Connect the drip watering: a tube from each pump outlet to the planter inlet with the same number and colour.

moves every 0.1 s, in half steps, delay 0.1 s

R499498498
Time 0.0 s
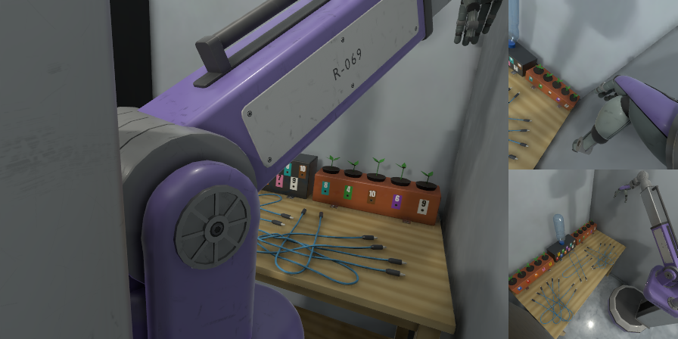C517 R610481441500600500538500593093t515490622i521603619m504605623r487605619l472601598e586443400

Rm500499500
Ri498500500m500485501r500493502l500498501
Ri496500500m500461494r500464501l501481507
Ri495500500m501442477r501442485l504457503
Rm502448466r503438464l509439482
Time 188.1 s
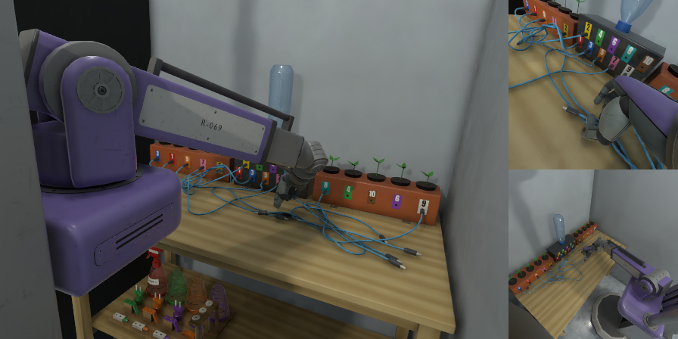C517 R520601489464593500508503600008t517528604i518567605m506536587r491532579l482532570e522547444

R469516496500506500500t500505500i500496500
R459528497500508500500i500496500
R461536496500508500500t500503500i500496499
R473536496500506500500
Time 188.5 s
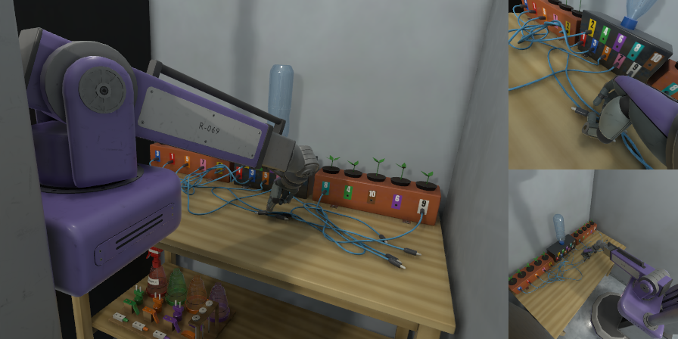C517 R514606488464593502512503599001t517533604i518563605m506536587r491532579l482532570e515551443

R486528496t500502500
R496516495500498500500t500499499i500498499r500500499
R501506489500496500500t501505496i502492496m500499497r500499496l501500498
R500502481500492500500t500501500i500499500m500501500r500500499l500500501
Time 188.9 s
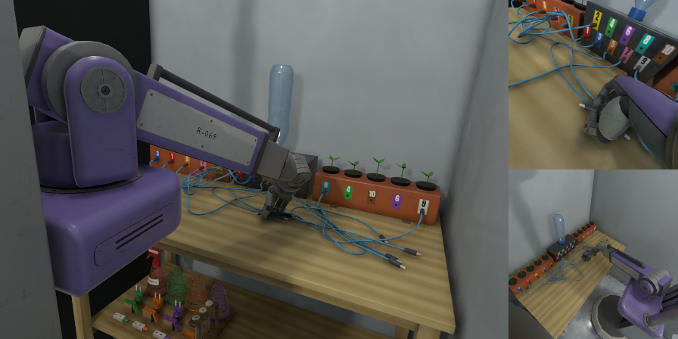C517 R512610487464593502512503599000t517535603i519559603m506536586r491531578l482532569e514554442

R500502475502488499500t500503499i500497499m500500499r500500499l500500501
R500502462500482500500t500500501i499503502m500501502r500500501
R501502453500478500500i499503502
R501502447500474500500t500499501
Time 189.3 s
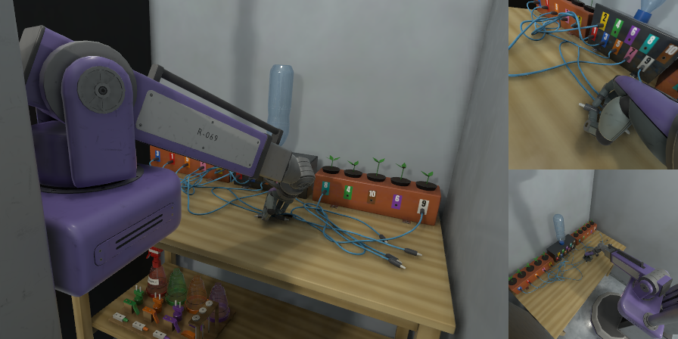C517 R512611480464593498501502600000t518536603i519560604m506536587r491531578l482532570e516554438

R500504451500476500500i499502501l500501501
R502508468498484501500
R502512487
Rr500500499
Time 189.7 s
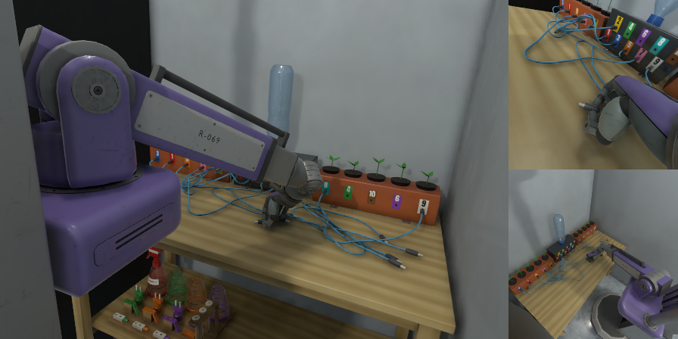C517 R512611474465594494489502599000t518535604i518562605m506536587r491531579l482532570e518555435

hold
R502510499i500499500l501500501
hold
Rr501500499
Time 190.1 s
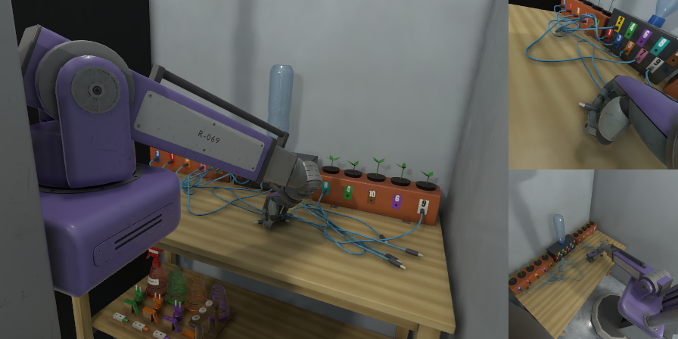C517 R512612474466594495489502599000t517535604i518561605m506536587r491531578l482532570e518555435

Ri500499499
hold
hold
Rt500501499i500498499
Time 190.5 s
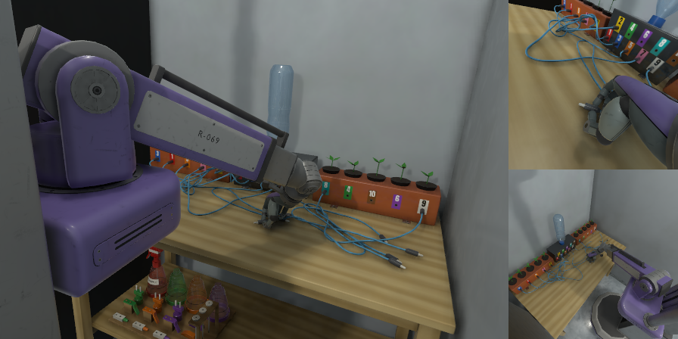C517 R512612474466594495489502599000t517535604i518561604m506536587r491531578l482532570e518555435

Rt501504498i501496498m500499497r500499497l500500499
Rt501507497i501494497m500498496r500499496l501499496
Rt501507497i501494497m500498496l502499496
R501496497497498505500i501494497m500498496r501499496l502500496
